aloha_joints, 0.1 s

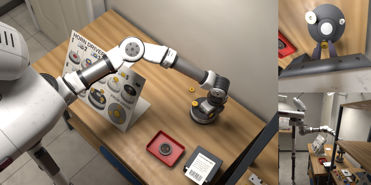R joints 10 107 124 67 60 68 -147, 752 -383 895, 1 1 -100, 99 -15 1, 24. Torso joints 673. Base. Camera 62 -655 2195, 36 37 -85, 70 -72 -1
[0.174, 1.861, 2.166, 1.163, 1.046, 1.187, -2.566, 0.21, 0.673, 0.000, 0.000, 0.000]

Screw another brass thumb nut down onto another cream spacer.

[0.159, 1.836, 2.118, 1.159, 1.091, 1.215, -2.193, 0.19, 0.673, 0.000, 0.000, 0.000]
